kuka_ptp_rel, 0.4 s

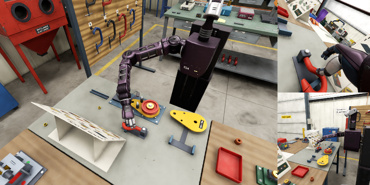R joints 70 48 -82 84 100 -31 -21, 593 -131 82, 13 27 -96, 70 66 28, 37, tips 13 14 105, 19 64 105, 6 64 105, -9 33 56, -18 33 50. Torso joints 682. Base. Camera 951 142 787, -59 -39 -71, -57 82 2

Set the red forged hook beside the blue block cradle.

PTP_REL {A1 -3.20, A2 -0.75, A3 -0.36, A4 -1.00, A5 -1.73, A6 3.33, A7 -0.61}
GRIP(37.3)
